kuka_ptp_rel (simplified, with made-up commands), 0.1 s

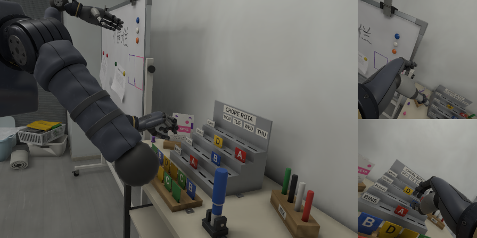R joints 13 46 -54 126 -49 -94 89, 486 -287 165, 64 -39 -66, 55 -37 75, 18, tips 15 30 124, 24 63 125, 6 63 125, -10 40 66, -21 39 60. L joints 62 23 -12 111 52 -87 72, 580 112 538, 25 -83 -49, -97 -20 -15, 96, tips 15 12 123, 21 -106 124, 4 -106 125, -13 -107 122, -28 -104 102. Torso joints 748. Base. Camera -267 -816 468, 81 53 -26, 56 -82 7

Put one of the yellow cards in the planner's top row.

R: PTP_REL {A1 0.01, A2 -0.21, A3 0.04, A4 0.03, A5 -0.08, A6 -0.05, A7 -0.22}
R: GRIP(17.3)
